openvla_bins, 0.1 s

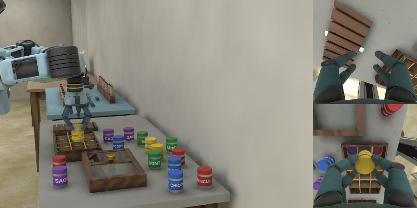R -300 82 1539, 1 98 19, -96 7 -27, 26, tips 19 -21 131, 19 21 131, -19 21 131, -19 -21 131. L -366 37 1903, 2 98 19, 67 13 -73, 42, tips 19 30 131, 19 -29 131, -19 -29 131, -19 29 131. Base. Camera 502, -1 -98 -19

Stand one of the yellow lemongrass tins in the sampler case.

128 133 129 128 128 128 24 128 128 128 129 128 128 129 128 128 129 128 128 128 128 128 128 128 128 97 128 128 128 128 128 128 128 128 128 128 128 128 128 128 128
